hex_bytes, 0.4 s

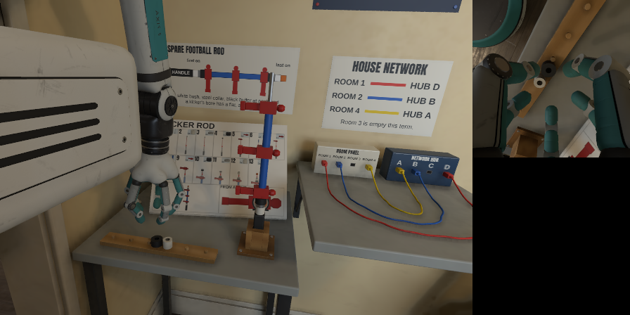R -177 318 533, -7 100 1, 52 3 85, 54, tips 0 -35 146, 34 -11 146, 21 28 146, -21 29 146, -34 -11 146. Base. Camera 422, 2 31 95, 100 -5 0

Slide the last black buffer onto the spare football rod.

7F88018E6800800800A7A800800800800800800800800800800800800800800800800800800
